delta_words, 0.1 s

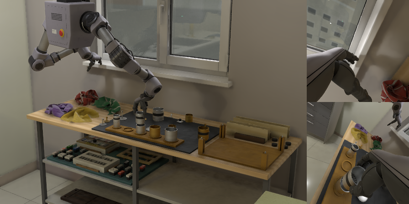R -71 830 2529, 0 100 0, -65 0 76, 48, tips 14 15 124, 23 78 125, 5 78 125, -12 43 56, -28 40 51. L -420 685 3200, -20 81 56, -65 31 -69, 96, tips 15 12 123, 26 -105 124, 5 -106 125, -16 -106 122, -40 -102 103. Base. Camera 970, 0 28 96, 100 -1 0

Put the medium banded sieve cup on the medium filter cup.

R down 3 close 15t502524495i499488498m500487497r500499500l500500500 L right 0 B500500500
